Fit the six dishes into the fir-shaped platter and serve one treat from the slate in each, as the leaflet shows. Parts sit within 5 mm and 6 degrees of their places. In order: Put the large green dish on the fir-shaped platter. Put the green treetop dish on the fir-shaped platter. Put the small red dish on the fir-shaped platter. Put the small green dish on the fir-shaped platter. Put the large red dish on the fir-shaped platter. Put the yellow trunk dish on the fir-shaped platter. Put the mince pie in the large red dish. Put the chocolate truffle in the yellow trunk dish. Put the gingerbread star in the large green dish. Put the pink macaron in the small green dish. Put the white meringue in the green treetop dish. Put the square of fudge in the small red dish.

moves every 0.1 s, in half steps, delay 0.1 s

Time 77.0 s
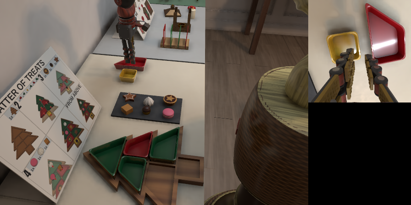C540 R477648512503599511523488597020e538512451

R497516537506482501500
R500508513
hold
R501496498
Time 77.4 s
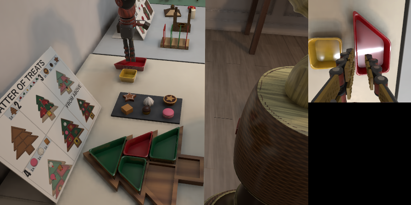C540 R477650517502599514515486598020e538515453

hold
hold
hold
R500496496
R501496494
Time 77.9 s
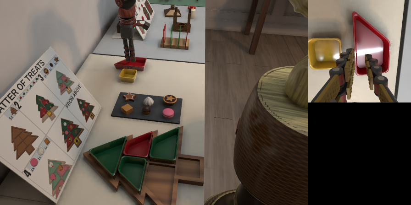C540 R477650517502599514515486598020e538515453

hold
hold
hold
R502506496
R503518495
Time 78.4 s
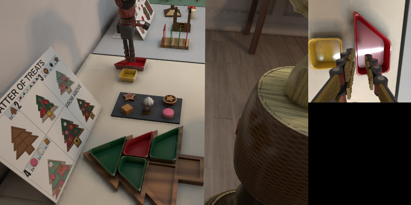C540 R477651516502599514516486598020e538516453

R503532495
R502538496500502500500
R502538496
R501528498
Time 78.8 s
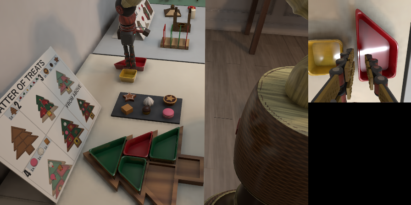C540 R477660516503599514516486598020e536521455

R504518497
R504508497
R502502496
hold
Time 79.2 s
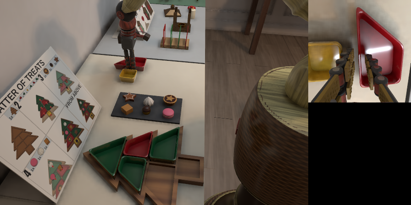C540 R477663516502599514516486598020e536524455

hold
hold
R501496498500500500480
hold
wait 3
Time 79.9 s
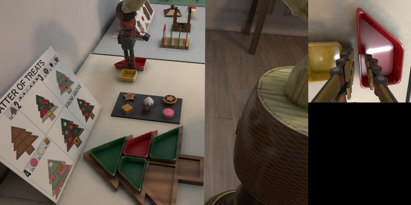C540 R477663516502599514516486598017e536524455

hold
hold
hold
hold
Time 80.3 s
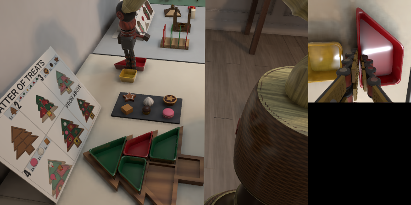C540 R477663516502599514516486598004e536524455

hold
R502488496
R502472496
R504448488500498500500
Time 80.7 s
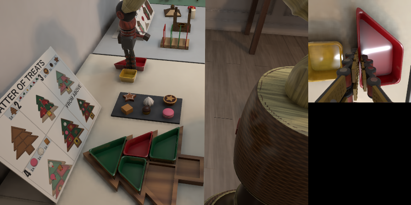C540 R477661516502599514516486598003e536522455

R507420468500496500500
R515420436502488501500
R524442400501478498500
R532470375499472497500
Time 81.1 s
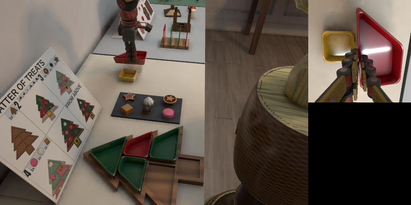C540 R481646499500599515504485599003e540505446

R531488370499466497500
R531496370498464499500
R532498371498464499500
R533496369500462500500
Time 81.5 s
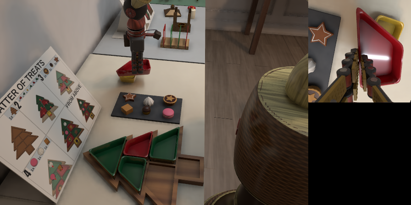C540 R487646475497599515481485597003e543493432

R533496369500462500500
R533496369498464499500
R532496371498464499500
R531498372498462499500
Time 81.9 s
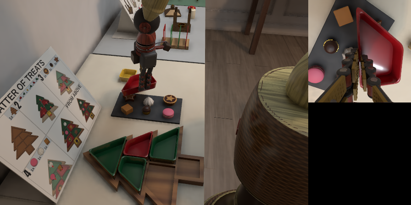C540 R495646443493599514452484586003e545485417

R531498372498462499500
R534498371498464499500
R534498371500464500500
R534498371500462500500
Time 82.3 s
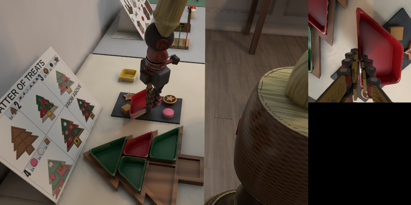C540 R501646418490599513433484572003e549482401

R532498371497462501500
R532498371497462501500
R533498373498464499500
R532498371498464499500
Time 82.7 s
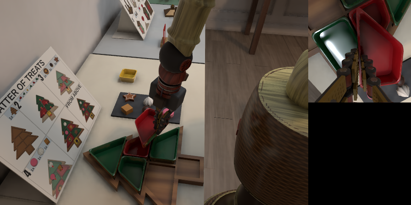C540 R507646390487599510416484551003e555480385

R532500371497462501500
R531506379497462501500
R528512393496464500500
R520516421496470500500e482514452
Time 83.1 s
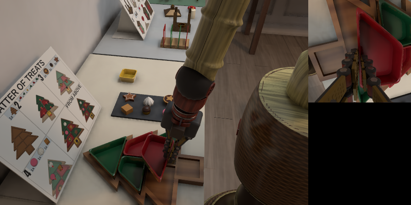C540 R514647364485599506405484526003e559481371

R513520453497480501500e478516469
R506516479498490499500e480514481
R503506495498496499500
hold
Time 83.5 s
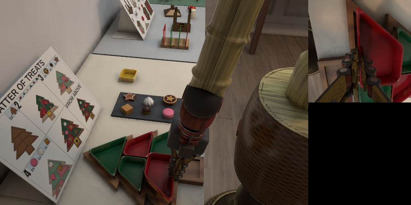C540 R515651357485599503403485517003e557483367

hold
hold
hold
hold
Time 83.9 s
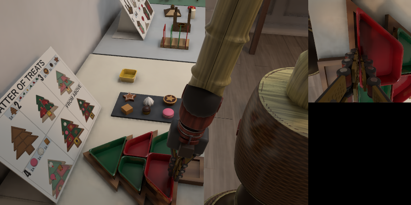C540 R515651357485599503403485517003e557483367

R503496504
hold
hold
hold
hold
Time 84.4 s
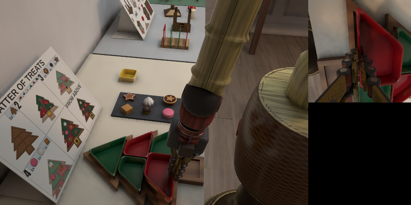C540 R515651358485599503403485517003e557483367

R504510502
R504524505
R504534505
R502534501
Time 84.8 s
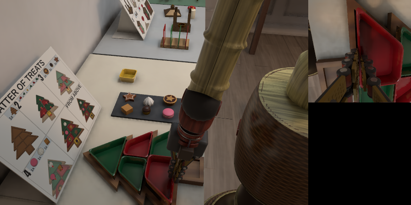C540 R515656358485599503403485517003e556488367

R504526500
R503514499
R502504501
hold
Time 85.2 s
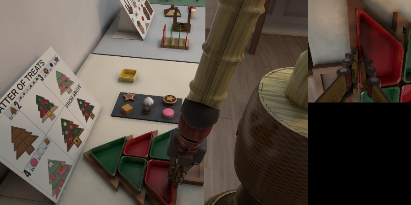C540 R516661358485599503403484517003e556493367

hold
R502496501
hold
hold
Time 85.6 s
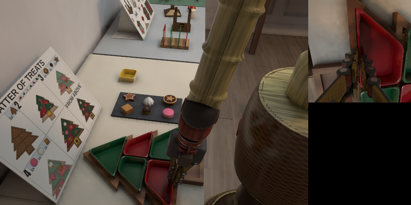C540 R515660358485599503403485517003e556493367

hold
hold
R504498502500500500514
hold
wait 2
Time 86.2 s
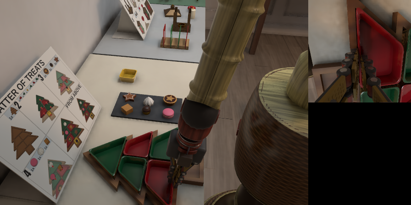C540 R515661358485599503403485517003e556493367

hold
hold
hold
hold
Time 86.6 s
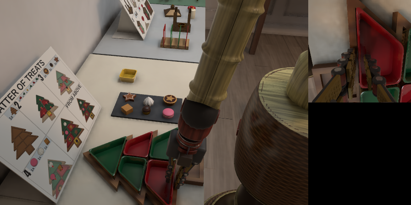C540 R515661358485599503403485517020e556493367

R503494499
R502482501
R501466507
R494444524500504500500
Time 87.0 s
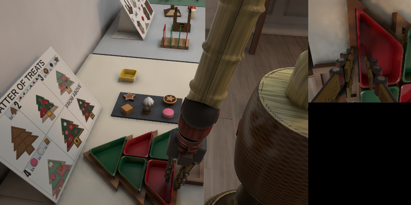C540 R515658358485599503403484516020e556489367

R488434550500510500500
R476448582500520500500
R469470610500530500500
R463488620501536498500
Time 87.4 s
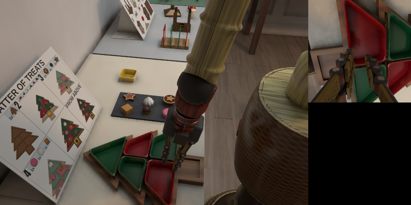C540 R511647371485599504405484527020e553479377

R463494620501540498500
R463496620503542499500
R463496620502542501500
R462494622502540501500
